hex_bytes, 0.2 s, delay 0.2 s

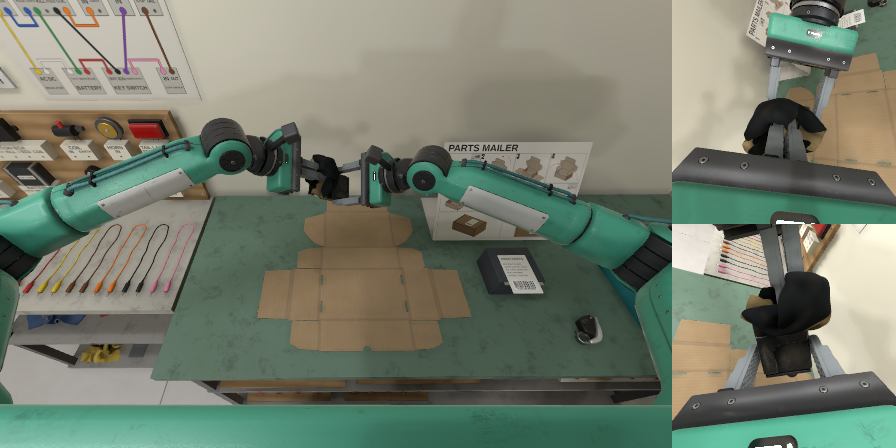R 7 449 484, -79 51 33, 1 -54 84, 63. L -31 405 477, 72 59 37, -1 53 -85, 3. Base. Head 0 50. Camera 739, 0 77 64, 100 0 0

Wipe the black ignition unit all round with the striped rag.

8008008008008008008308027FE6B9800800800FA2800800800800800
